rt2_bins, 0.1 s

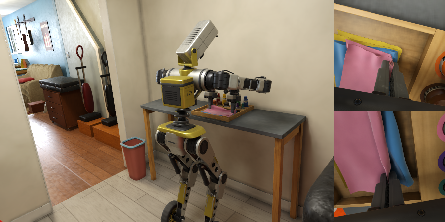R 417 -84 34, -15 1 -99, 99 -5 -15, 3. L 426 117 36, -15 1 -99, 99 -5 -15, 4. Base. Camera -1127 -948 598, 68 67 -29, 68 -73 -9

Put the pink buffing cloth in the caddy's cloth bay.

0 129 128 129 128 122 128 212 129 128 129 128 122 128 209 128 128 128
